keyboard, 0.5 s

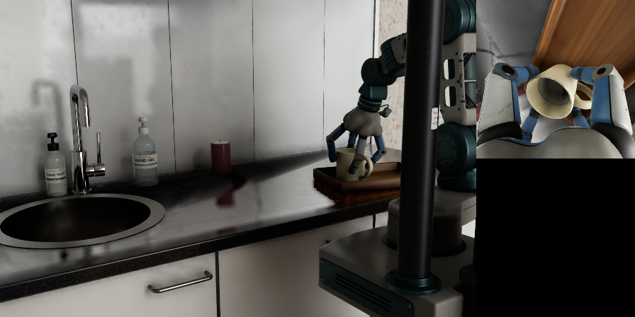R 307 323 1490, -20 94 27, -9 26 -96, 80, tips 0 -53 157, 50 0 157, 0 46 157, -49 0 157. Camera 1286, 0 20 98, 100 2 0

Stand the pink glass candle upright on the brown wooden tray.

> z25 thumb 0 -7 0 index 9 0 0 middle 0 13 0 ring -10 0 0
